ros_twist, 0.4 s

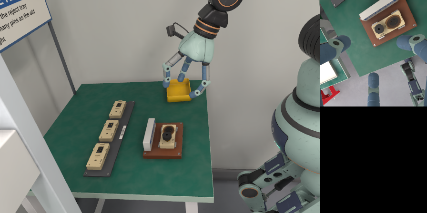R 357 60 1029, 43 7 -90, -78 -47 -41, 70, tips 0 -43 146, 37 22 147, -38 22 147. Base. Camera 309 647 1376, 15 -80 -58, -99 -11 -10

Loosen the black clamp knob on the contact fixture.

twist: {linear: {x: 0.001, y: -0.001, z: -0.104}, angular: {x: 0.00, y: 0.01, z: 0.00}}
gripper: {position: 0.071}
thumb: {thumb_x: 0.000, thumb_y: 0.000, thumb_z: 0.000}
index: {index_x: 0.000, index_y: 0.000, index_z: 0.000}
middle: {middle_x: 0.000, middle_y: 0.000, middle_z: 0.000}
cmd_vel: {linear: {x: 0.000, y: 0.000}, angular: {z: 0.000}}
